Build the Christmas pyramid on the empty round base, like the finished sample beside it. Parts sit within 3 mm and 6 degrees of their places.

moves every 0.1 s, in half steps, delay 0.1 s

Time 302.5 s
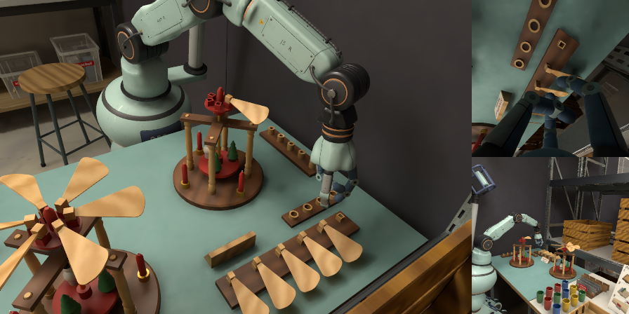C538 R557629381508599487554485417031t500529602i518510647m482510646e490540445

R500536498
R500522500500500498500
R500512500
R498506500
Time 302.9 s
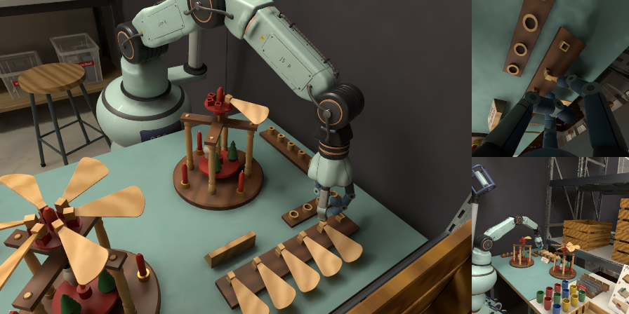C538 R557637380509599487554484417031t500529602i518510647m482510646e491543443

hold
hold
hold
hold
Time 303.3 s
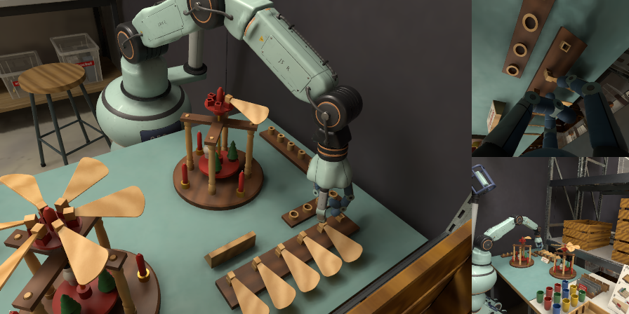C538 R557638380510599487554484417031t500529602i518510647m482510646e491543443

R500508500
R500516500
R500530500
R500536500
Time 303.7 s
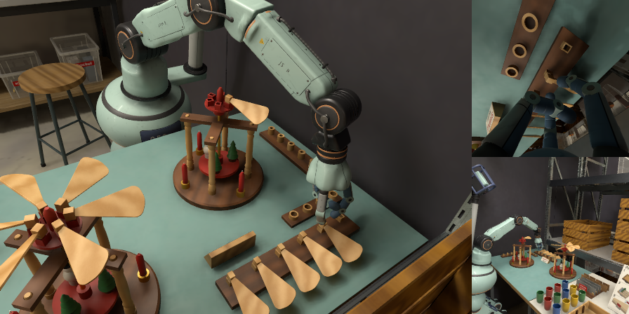C538 R557640380510599487554484417031t500529602i518510647m482510646e491544443

R498532502
R498520502
R500510500
hold
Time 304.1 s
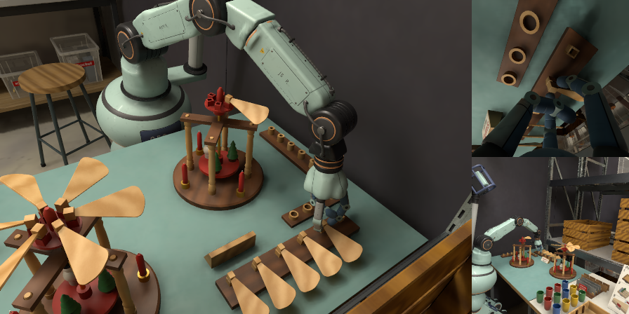C538 R556646381509599487554484417031t500529602i518510647m482510646e492546442

R500500500
hold
Ri492495500m508496500
hold
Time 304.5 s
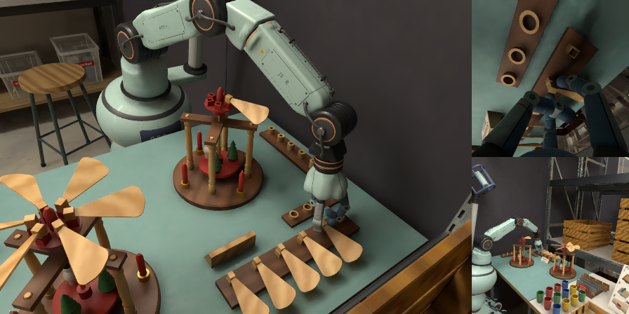C538 R556646381510599487554484417031t500529602i518510647m482510646e492547442

Ri493496500m507496500
hold
Ri495498498m505497499
Ri493498497m508497498
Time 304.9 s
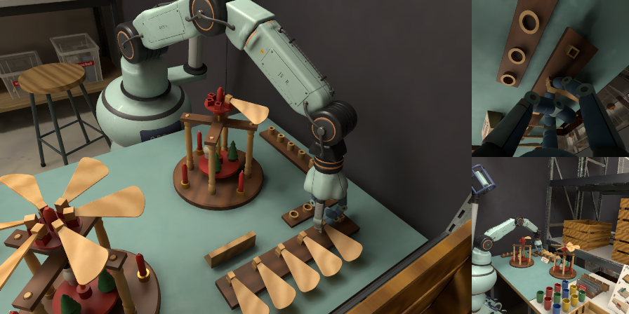C538 R556646381510599487554484417022t500529602i513506648m487507647e492547442

Ri491497496m510497498
Ri489497496m511497497
Ri487497495m512497496
Ri486497494m513498494
hold
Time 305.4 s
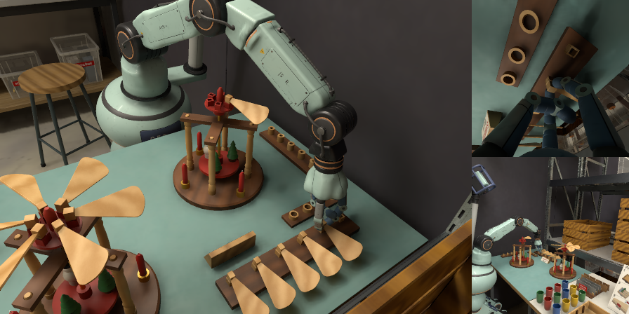C538 R556646381510599487554484417020t500529602i512506648m489505648e492547442

hold
R500488500
R500474500
R498464500
